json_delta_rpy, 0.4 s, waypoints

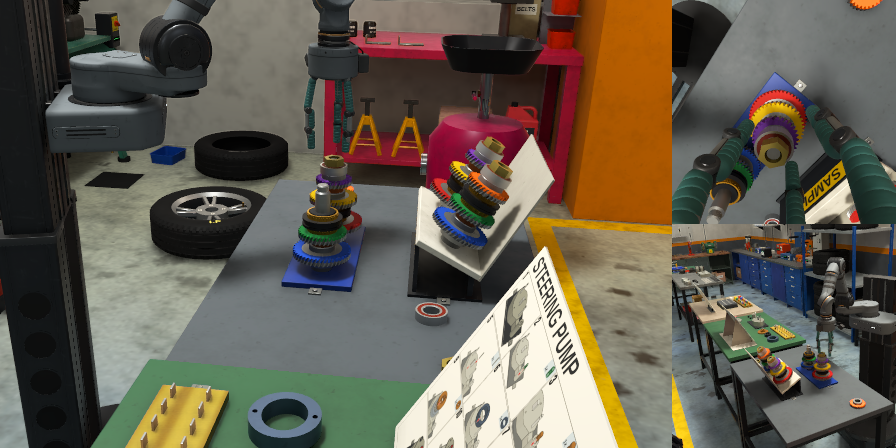R 494 17 171, 0 -1 -100, 45 89 -1, 69. Base. Camera 216 -1430 583, 18 91 -38, 98 -19 2

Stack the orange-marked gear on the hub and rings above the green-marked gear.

{"arm": {"position": {"x": 37.0, "y": 141.3, "z": -73.0}, "rotation": {"roll": 0.4, "pitch": -0.4, "yaw": 0.0}, "grip": 0.50}, "base": {"forward": 0.0, "left": -0.2, "turn_left": 0.0}}
